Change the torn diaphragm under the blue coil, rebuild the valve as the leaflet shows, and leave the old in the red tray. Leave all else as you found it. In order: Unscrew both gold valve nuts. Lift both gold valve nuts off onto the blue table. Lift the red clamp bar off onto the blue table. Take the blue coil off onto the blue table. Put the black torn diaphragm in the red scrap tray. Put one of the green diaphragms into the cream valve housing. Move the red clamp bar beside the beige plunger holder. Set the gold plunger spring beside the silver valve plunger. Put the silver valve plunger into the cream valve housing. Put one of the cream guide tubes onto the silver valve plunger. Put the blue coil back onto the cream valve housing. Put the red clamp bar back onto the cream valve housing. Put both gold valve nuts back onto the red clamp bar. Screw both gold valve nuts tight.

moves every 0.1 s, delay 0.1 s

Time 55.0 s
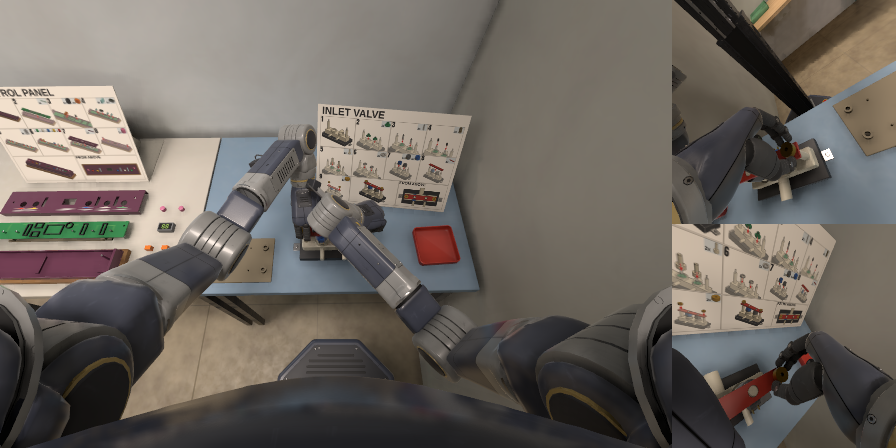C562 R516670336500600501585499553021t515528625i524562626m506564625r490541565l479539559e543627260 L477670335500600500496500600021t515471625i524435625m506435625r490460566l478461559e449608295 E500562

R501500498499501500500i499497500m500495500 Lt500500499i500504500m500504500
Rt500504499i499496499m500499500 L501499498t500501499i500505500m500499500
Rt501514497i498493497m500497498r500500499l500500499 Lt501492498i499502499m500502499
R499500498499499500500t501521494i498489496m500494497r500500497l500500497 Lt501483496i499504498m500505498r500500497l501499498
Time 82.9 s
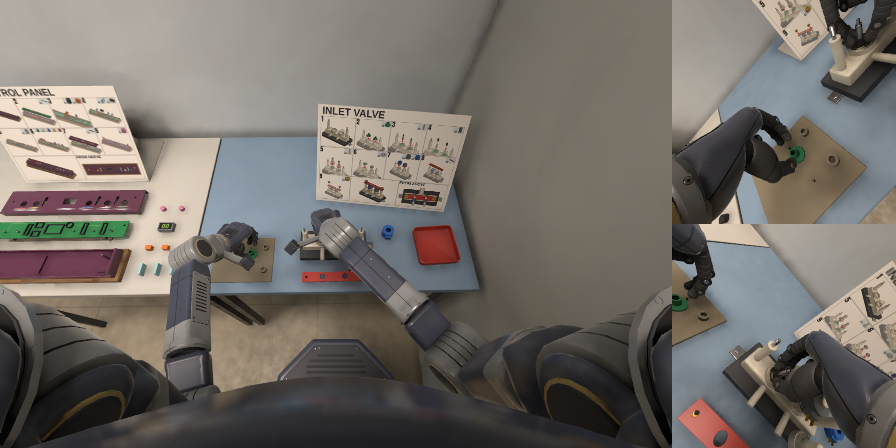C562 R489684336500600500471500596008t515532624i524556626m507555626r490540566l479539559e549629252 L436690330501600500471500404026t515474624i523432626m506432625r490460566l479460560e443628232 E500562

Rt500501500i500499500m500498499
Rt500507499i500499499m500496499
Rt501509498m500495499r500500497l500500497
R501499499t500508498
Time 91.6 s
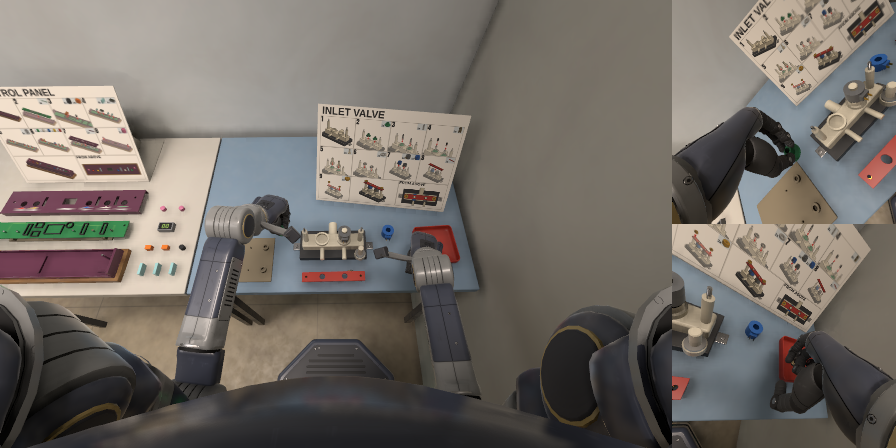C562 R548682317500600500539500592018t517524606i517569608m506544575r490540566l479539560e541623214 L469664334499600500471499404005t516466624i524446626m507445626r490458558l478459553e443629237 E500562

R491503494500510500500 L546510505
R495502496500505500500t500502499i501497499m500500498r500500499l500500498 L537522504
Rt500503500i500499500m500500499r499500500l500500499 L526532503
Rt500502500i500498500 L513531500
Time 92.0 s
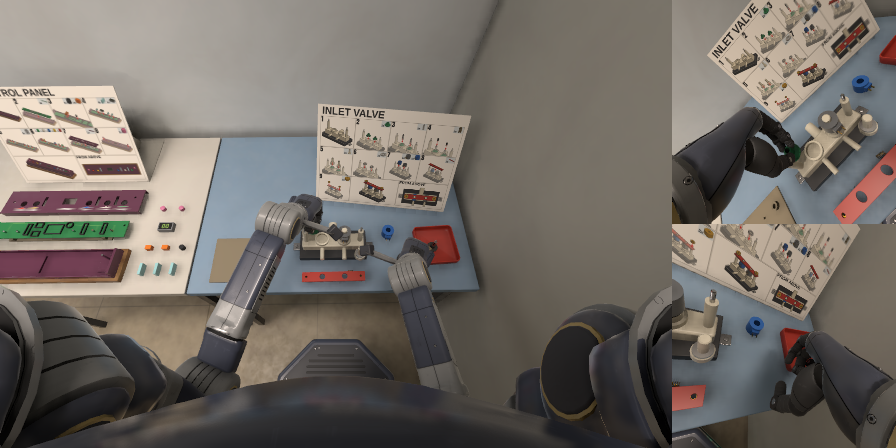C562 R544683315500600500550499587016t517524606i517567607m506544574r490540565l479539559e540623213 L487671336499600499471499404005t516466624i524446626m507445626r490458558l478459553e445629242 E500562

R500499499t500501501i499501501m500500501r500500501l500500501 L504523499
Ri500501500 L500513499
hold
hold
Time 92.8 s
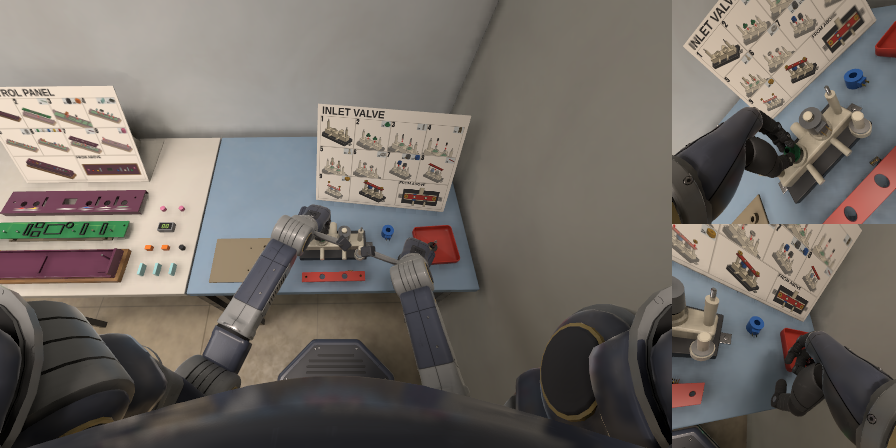C562 R545683315500600500545500590015t517526607i517568608m506544574r490540566l479539560e540622213 L489681336502600502471502404005t516466624i524446626m507445626r490458558l478459553e444629241 E500562

R510492499500486500500 L500506498
R509493500500487501500 L500506499t501492498r500499499
R507495500500491501500 L500506499t501494499i499503499
R504497500500495500500 L500505499t500498500i500501500m500501500r499500500
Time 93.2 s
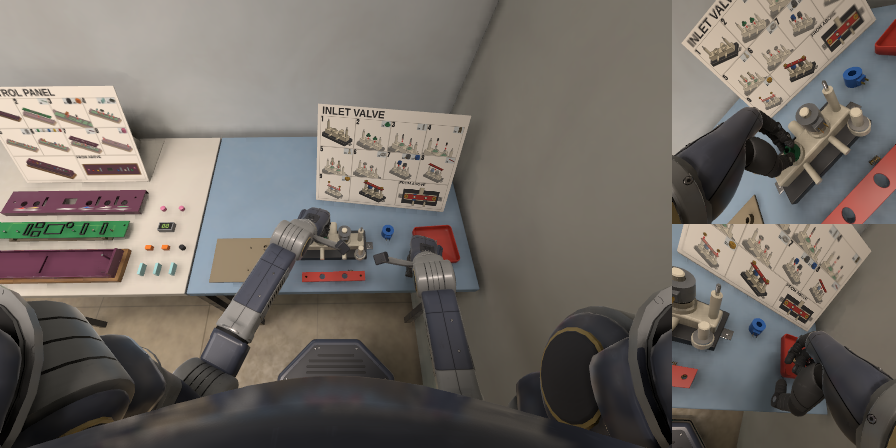C562 R549680315499600500528500596015t517526607i517568608m506544574r490540566l479539560e541622212 L489684336502600502471503404006t516466625i524446626m507445626r490458557l478459553e444629241 E500562

L500502499t500501500i500499500m500499500r500501501
Lt500502500i500498500m500497500
Lt500503500i500497500m500496500
Lt500505500i500496500m500496500
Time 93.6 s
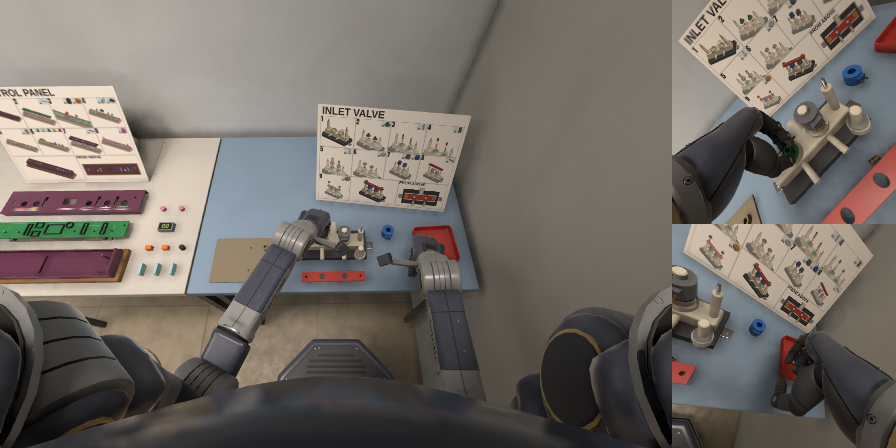C562 R549680315500600500526500597015t517526607i517568608m506544574r490540566l479539560e542622212 L489684336502600502471503404010t516468625i524443626m507443626r490459558l478459553e444629241 E500562

Lt499511499i500488499m500488499r500500502l500501502
Lt499511499i500490499m500491499r500501504l501502505
Lt499508500
Lt500499500l500500503
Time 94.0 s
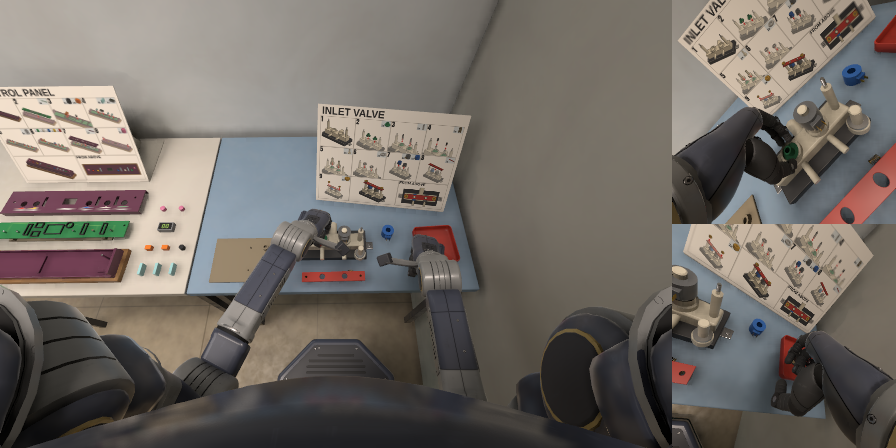C562 R549680315500600500526500597015t517526607i517568608m506544574r490540566l479539560e542622212 L489684336502600502471503404030t515478624i524433625m507433625r490460562l479460557e444629241 E500562

L500497499t500496500r500500502l500500502
L500489499t500495500r500500502l500500502
L500479499
L500471499r500500502
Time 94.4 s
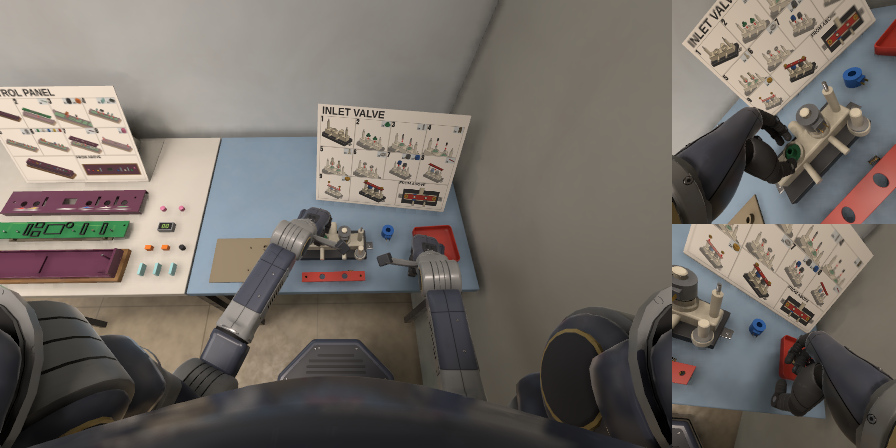C562 R549680315500600500526500597015t517526607i517568608m506544574r490540566l479539560e542622212 L489680336502600502471503404027t515474624i524432625m507432625r490460564l479460559e444629240 E500562

L500467499r500500502
L500468497500499500500
L502473493500498500500t500505500i500495500m499495500
L506483481500496500500t500507500i500493500m499493500
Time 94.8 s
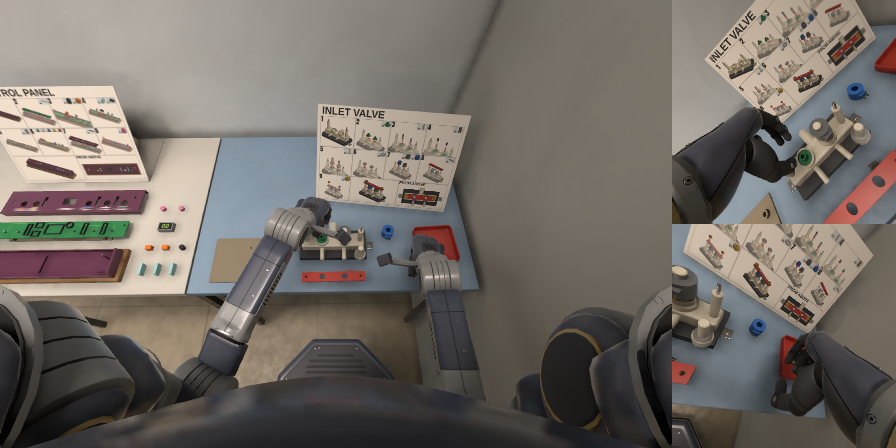C562 R549680315500600500526500597015t517526607i517568608m506544574r490540566l479539560e542622212 L489667335502600502472503404028t515474624i524432625m507432625r490460566l479460559e444629241 E500562

L511494468499494500500
L514501458499493501500m500497500
L515506455499492501500
L512519462499491500500
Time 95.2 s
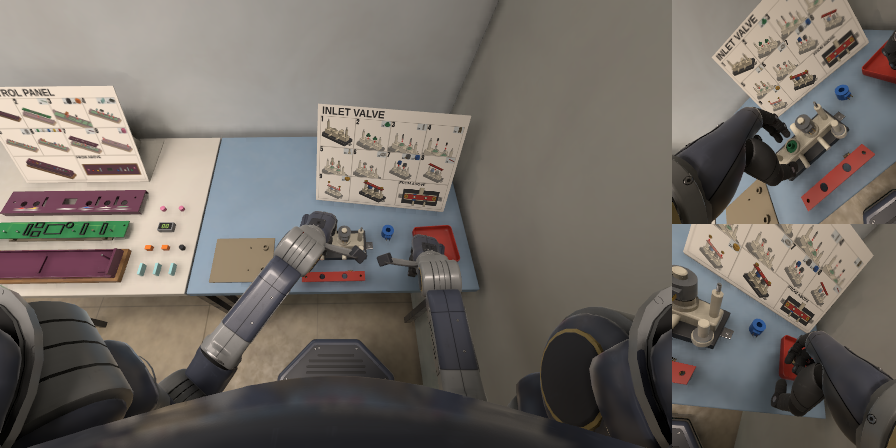C562 R549680315500600500526500597015t517526607i517568608m506544574r490540566l479539560e542622212 L494666319501600502482502402040t515481624i524425625m506426625r490460566l479460559e436628235 E500562

L509533473499490500500
L505543485499491501500
L502545495499492501500
L500538499499493500500
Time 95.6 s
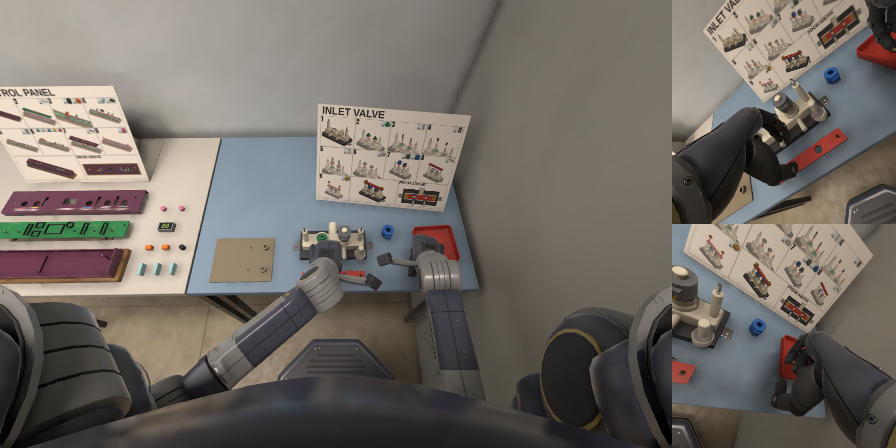C562 R549680315500600500526500597015t517526607i517568608m506544574r490540566l479539560e542622212 L497683311500600501496501400040t515481624i524425625m506426625r490460566l479460559e434628235 E500562

L500527499500495500500
L500514499
hold
hold
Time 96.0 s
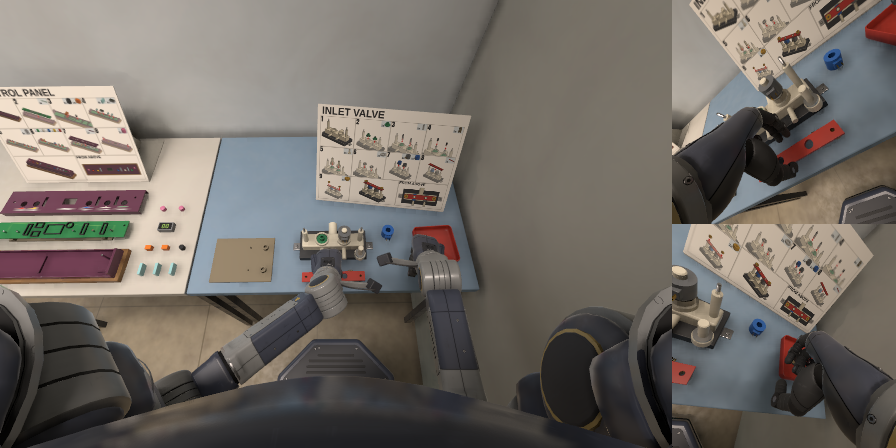C562 R549680315500600500526500597015t517526607i517568608m506544574r490540566l479539560e542622212 L497691311500600501500501400040t515481624i524425625m506426625r490460566l479460559e435628236 E500562

hold
hold
L500505499
L500511499
L500512500499500500500
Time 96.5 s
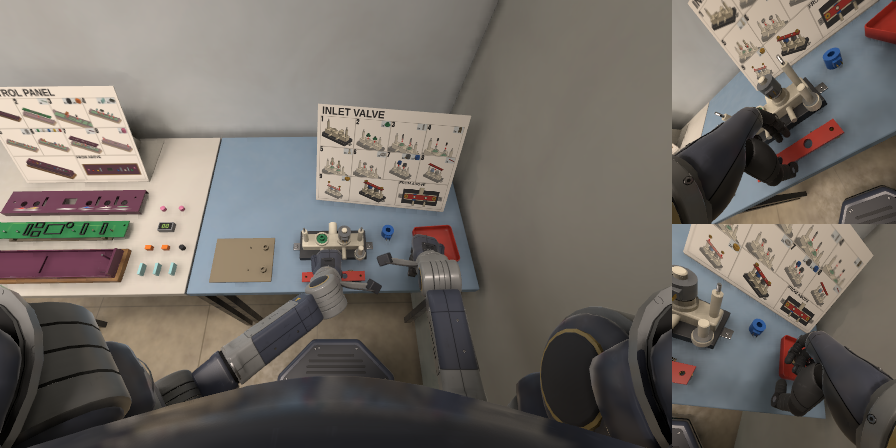C562 R549680315500600500526500597015t517526607i517568608m506544574r490540566l479539560e542622212 L497694311500600500500500400040t515481624i524425625m506426625r490460566l479460559e435628236 E500562

L499511500
L499507499
hold
hold
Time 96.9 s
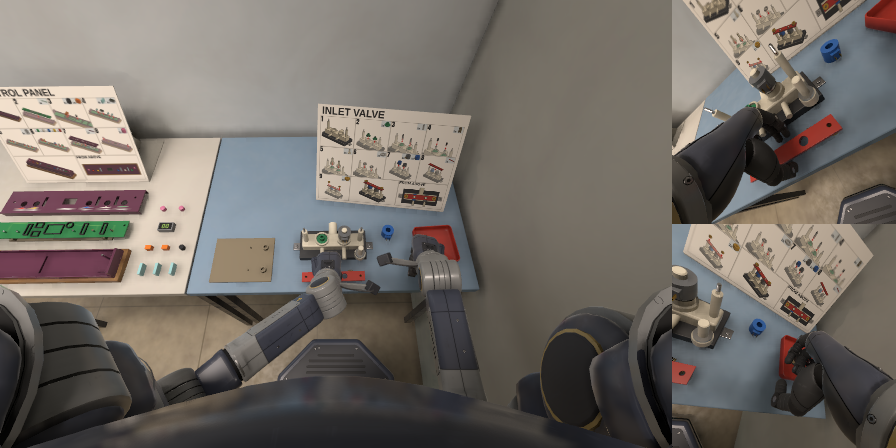C562 R549680315500600500526500597015t517526607i517568608m506544574r490540566l479539560e542622212 L497696311500600500500500400040t515481624i524425625m506426625r490460566l479460559e436628236 E500562

Lt500495500i500504500m500504500
L500500499m500505500
Lt500495500i500504500
L500500500t500496500i500504500m500505500
Lt500496500i500504500m500505500
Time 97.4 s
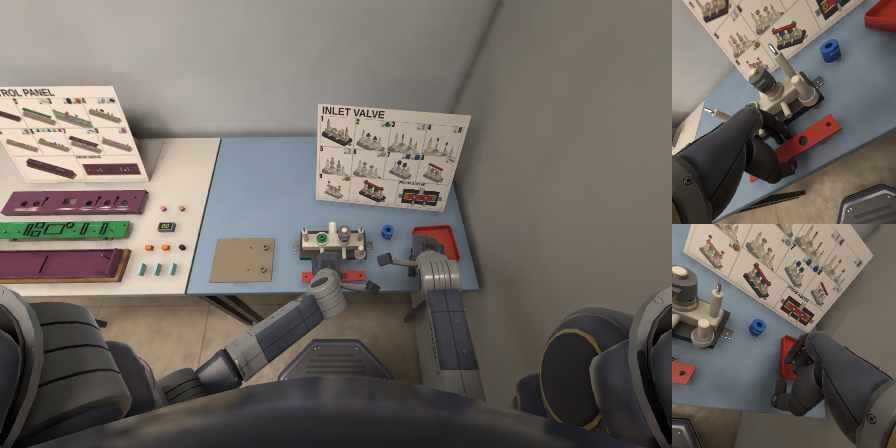C562 R549680315500600500526500597015t517526607i517568608m506544574r490540566l479539560e542622212 L497697311500600500500500400030t515475624i524430625m506431625r490460566l479460559e436628237 E500562

Lt500499500i500504500
Lt500502500i500504500m500505500
Lt500502500i500504500m500499500
Li500505500m500499500
Li500502500
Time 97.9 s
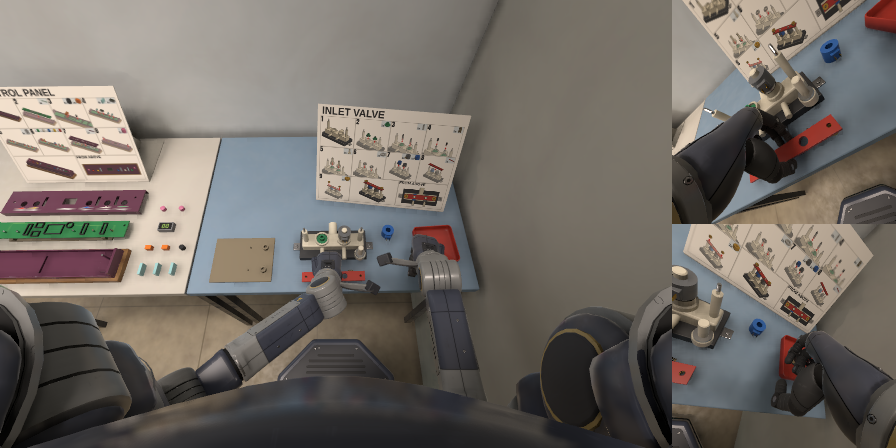C562 R549680315500600500526500597015t517526607i517568608m506544574r490540566l479539560e542622212 L497697311500600500500500400027t515477624i524435625m506434625r490460566l479460559e436628237 E500562

Lt501490498i499504499m500506498r500500499
Lt502480495i498507497m500511496r500500497l500500498
L500499499t502473492i498511496m499514495
L500493499i498512496m499511496r500500497l501500497
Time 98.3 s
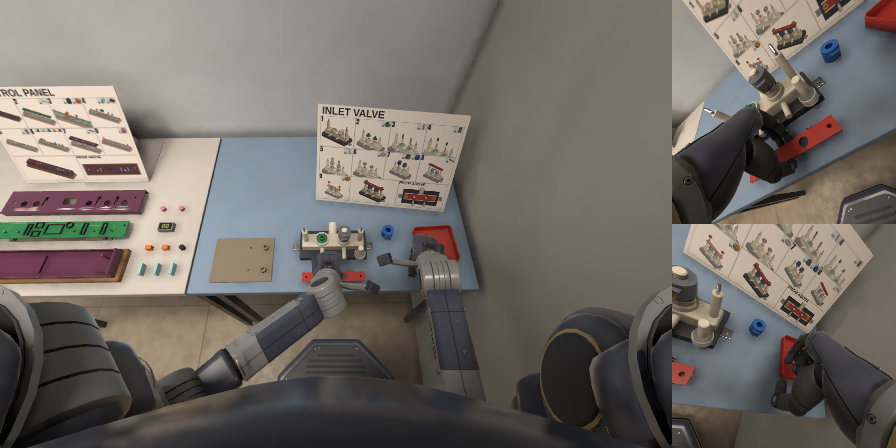C562 R549680315500600500526500597015t517526607i517568608m506544574r490540566l479539560e542622212 L497697311500600499500499400023t515474624i523436625m506436625r490460564l478460558e436628237 E500562

L499487499m499512496r500500497
L492483499l501499498
L483481499m500512495r500500497l500500498e486497492
L469487499r500500497l500500498
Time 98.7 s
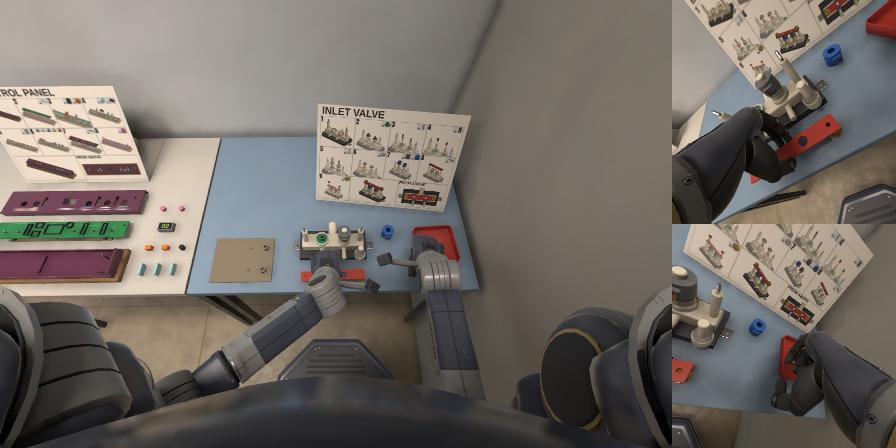C562 R549680315500600500526500597015t517526607i517568608m506544574r490540566l479539560e541622212 L493690311500600500501500400022t515474624i523436625m506436625r491460561l479460555e433628234 E500562

R499499498500501500500 L456495499
R495500499500504499500 L449499499r499499497l500499498
R491500499500508499500 L448499499
R487500499499513499500 L448499499
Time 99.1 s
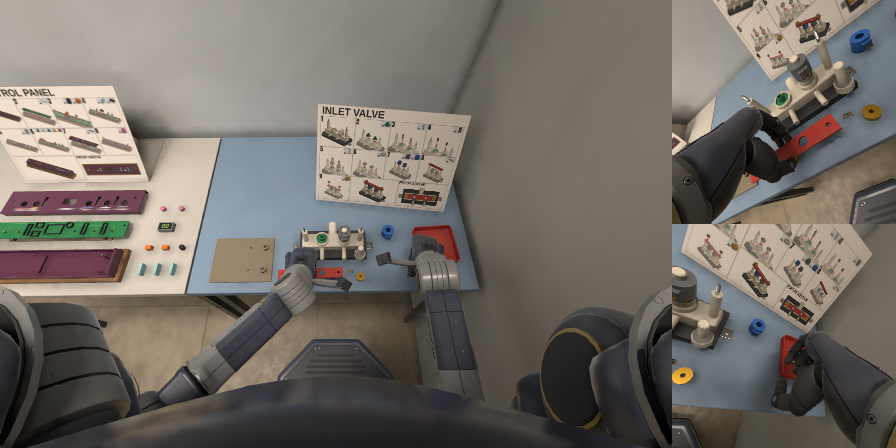C562 R548680315500600500530500595015t517526607i517568608m506544574r490540566l479539560e541622212 L475689311500600499500499400022t515474624i523436625m506436625r490460558l479460553e424624225 E500562

R484500499499516499500 L449499499r500499499l500499498e480487482
R483500500500518498500 L450500502500502500500e478487488
R483500500500518498500 L450502506500505500500e477488494
R483500500499518499500 L451504511500509500500r500498499e470488505
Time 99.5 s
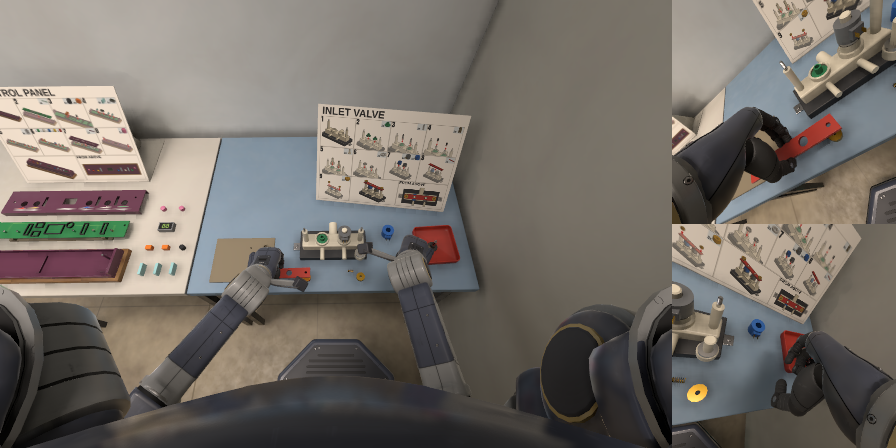C562 R541680315502600499552500585015t517526607i517568608m506544574r490540566l479539560e542624217 L453689313500600499498499400022t515474624i523436625m506437625r490459556l478458551e415618219 E500562

R482500500499518499500 L455504515501512500500e460484518
R482500500499518499500 L465503516501512500500e460482523
R483500500498518499500 L475502513501509500500
R484501500498518499500 L488500507
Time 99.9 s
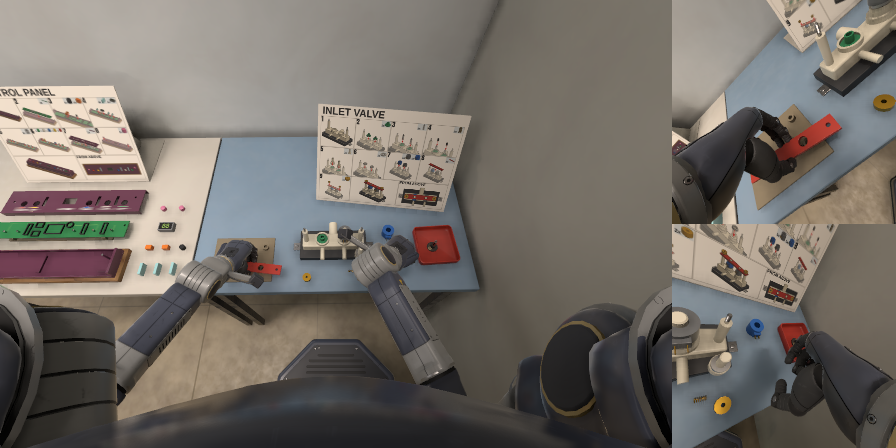C562 R533680315504600497574500568015t517526607i517568608m506544574r490540566l479539560e550628231 L436691319500600500481500402022t515474624i523436625m506436625r490457556l478458551e399611228 E500562

R485501499498518499500 L497498501500501500500
R485501498498518500500
R484500499498518500500
R482499500497518500500
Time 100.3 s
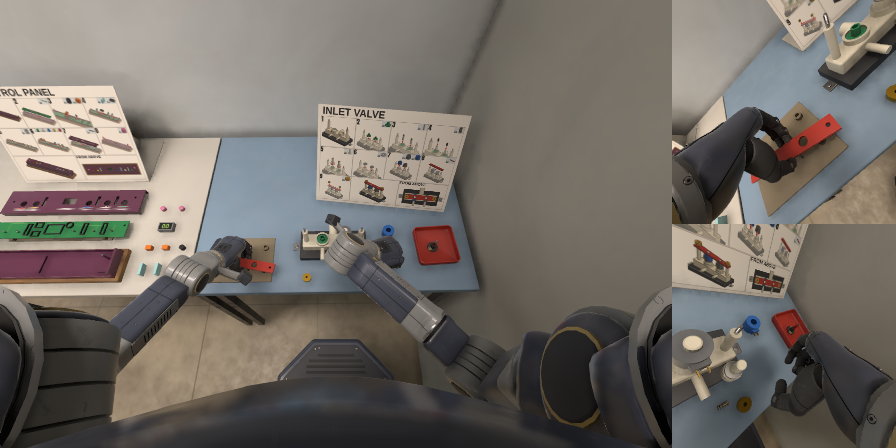C562 R526681315505600494589499545015t517526607i517568608m506544574r490540566l479539560e557628256 L433691320501600500479500402022t515474624i523436625m506437625r490457556l478458551e397610229 E500562

R481499500497518501500
R481500500497518501500
R482500499497518501500
R483500499498518501500 L501499499
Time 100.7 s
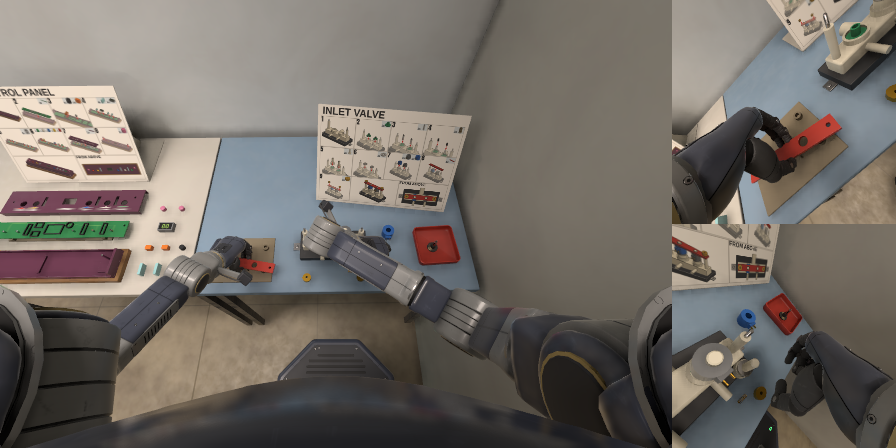C562 R518681316503599489599499516015t517526607i517568608m506544574r490540566l479539560e551624270 L433692320501600500479500402022t515474624i523436625m506437625r490457556l478458551e397610229 E500562

R484502499498518501500
R485506499498517501500
R486511499498514500500
R491522499499509500500
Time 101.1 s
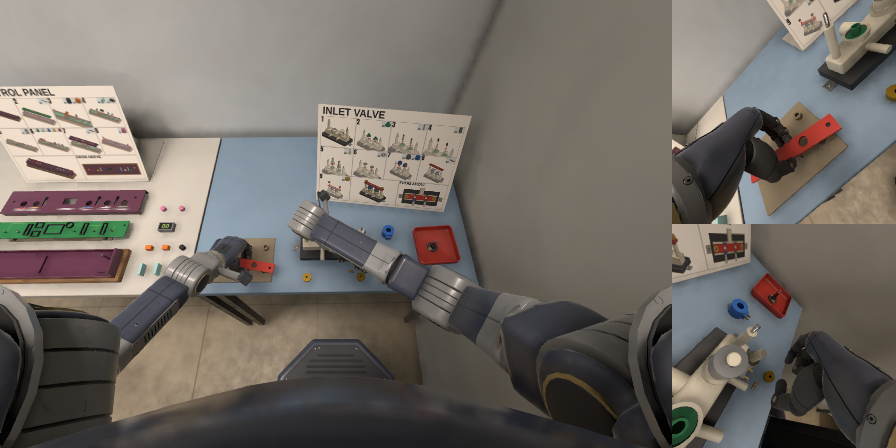C562 R511683316500599487600499493015t517526607i517568608m506544574r490540566l479539560e542620277 L433692320501600500479500402022t515474624i523436625m506437625r490457556l478458551e397610229 E500562

R496532499500505501500
R500532499500502501500
R501525499 Lt501475492i499511497
R501514499
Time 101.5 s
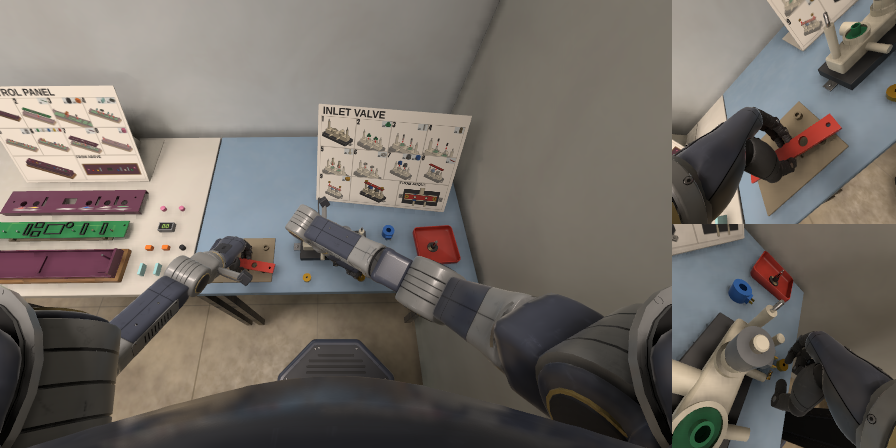C562 R509697316499599486599499486015t517526607i517568608m506544574r490540566l479539560e536618279 L433692320501600500479500402022t515474624i523436625m506436625r490457556l478458551e397610229 E500562

hold
hold
hold
hold
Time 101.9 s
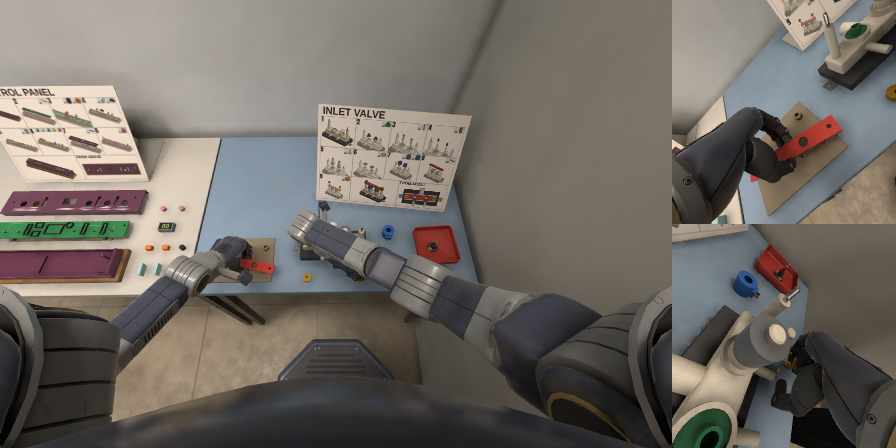C562 R509698316498599486599500486015t517526607i517568608m506544574r490540566l479539560e536618279 L433692320501600500479500402022t514474624i524437625m506436625r490457556l478458551e397610229 E500562

Lm499513494
R502499499
R502500499 L502498499
hold
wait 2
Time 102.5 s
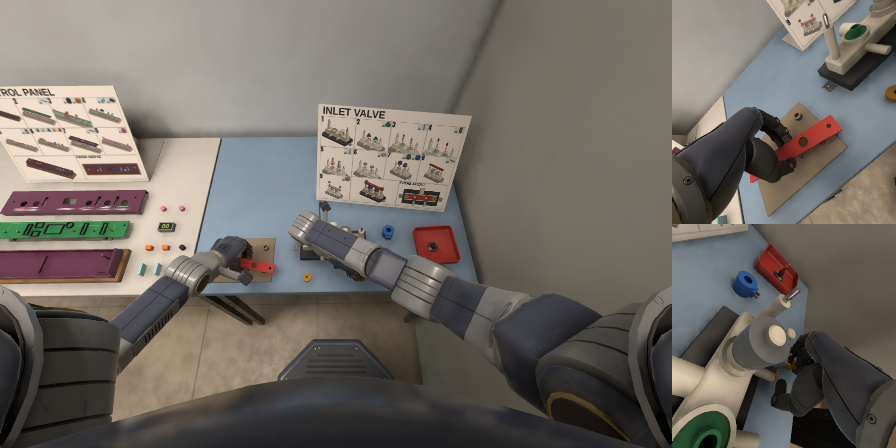C562 R510698316499599486599500486015t517526607i517568608m506544574r490540566l479539560e536618279 L434691320501600500479500402022t514474624i524437625m505437625r490457556l478458551e398610229 E500562

R501505499
R501510499500499500500
R501512499500498501500
R501511499501498501500
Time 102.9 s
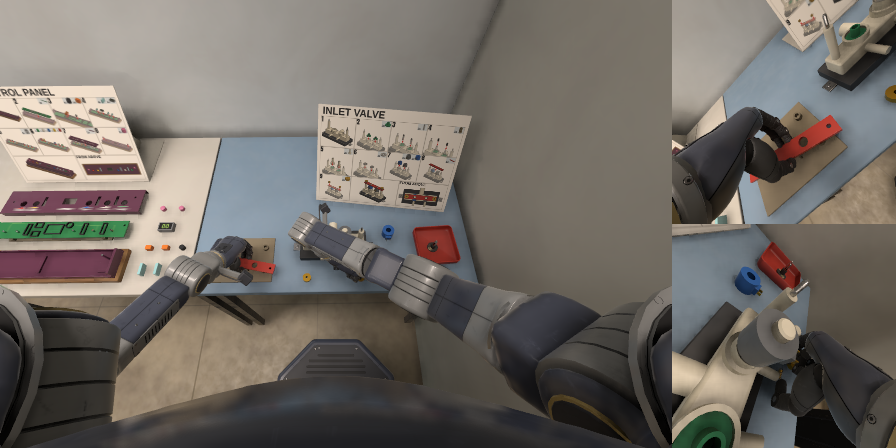C562 R510702316498599486599500487015t517526607i517568608m506544574r490540566l479539560e534617279 L434692320501600500479500402022t514474624i524437625m505437625r490457556l478458551e398610229 E500562

R501507498
R501503497
R501501496
R501500496
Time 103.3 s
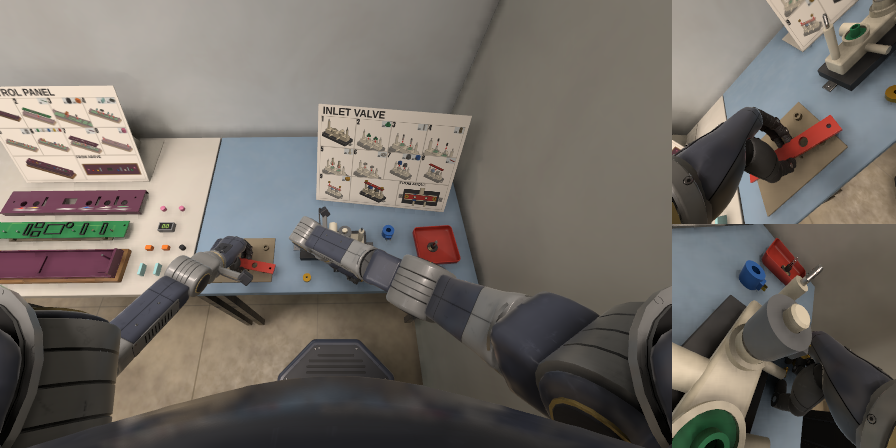C562 R510704315498599487599500488015t517526607i517568607m506544574r490540566l479539560e534617279 L434691320501600500479500402022t514474624i524437625m505437625r490457556l478458551e398610229 E500562

hold
R501501499
Rt501504500i500497501
Rt501505500i500496501
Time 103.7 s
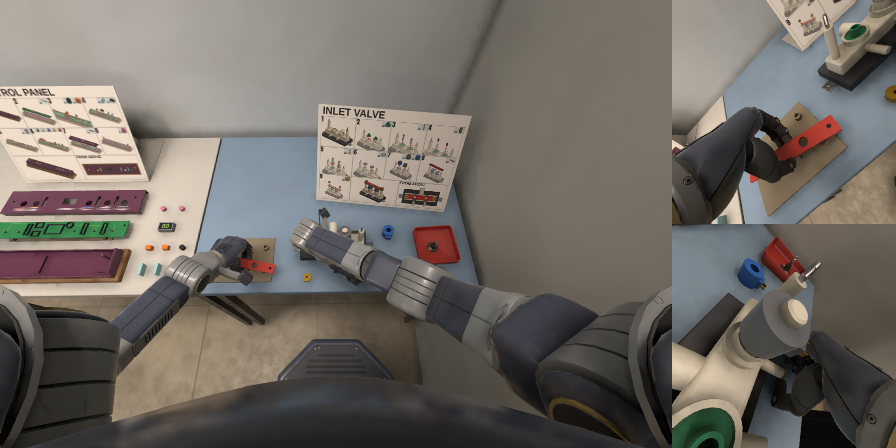C562 R510704315499599487599500488013t517527607i517567607m506544574r490540566l479539560e534618279 L434692320501600500479500402022t514474624i524437625m505437625r490457556l478458551e398610229 E500562

hold
Ri500496501
Rt500502500i501496501
R501501499i501496501
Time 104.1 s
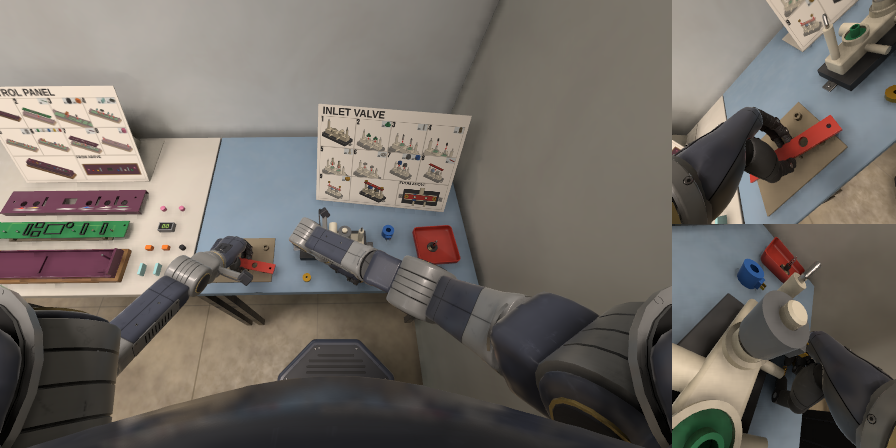C562 R510704315499599487599500488007t518531607i518563607m506544574r490540566l479539560e534618279 L434692320501600500479500402022t514474624i524437625m505437625r490457556l478458551e398610229 E500562

Rt500502500i501496501
Rt500503500i500496501
Rt500500499i500499500m500500499r500500499
R500499499t500500498m500500497r500500497l500500498
R500496499t500502498i500497499
